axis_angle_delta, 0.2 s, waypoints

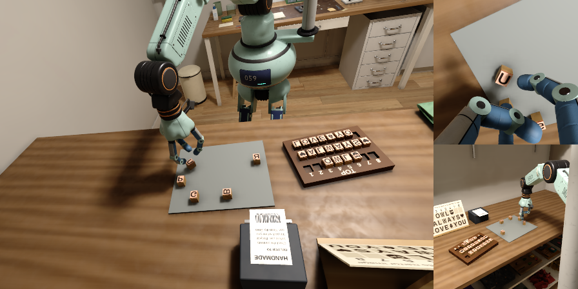R 633 -86 892, -1 1 -100, 57 82 0, 38, tips 0 28 102, 22 12 147, -24 14 147. Camera 1024 230 1356, -64 -35 -68, -32 93 -17

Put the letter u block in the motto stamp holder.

position: 0.1 -0.1 -0.1; rotation: 0.00 -0.41 0.91 0.8; gripper: 3.8; thumb: 0.0 0.0 -0.1; index: 0.0 0.0 0.0; middle: 0.0 0.0 0.0
